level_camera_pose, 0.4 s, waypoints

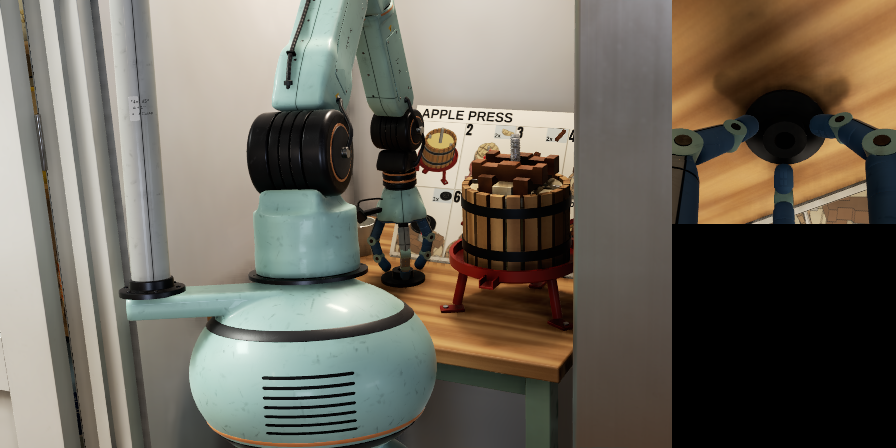R 82 676 1901, 0 100 0, -3 0 100, 50, tips 0 -33 147, 29 16 146, -29 16 147. Base. Camera 1423, -2 30 95, 100 6 0
R521669725500600500497500600050t500500500i500500500m500500500 B500500500

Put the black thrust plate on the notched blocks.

R521670725500600501497499600020t500511499i491495499m512494499
